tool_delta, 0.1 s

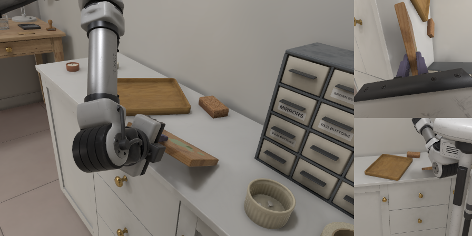R -9 355 502, 37 48 79, 32 -87 38, 18. Camera 427, 4 49 87, 100 -9 0

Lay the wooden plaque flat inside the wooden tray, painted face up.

R507521492500502499483
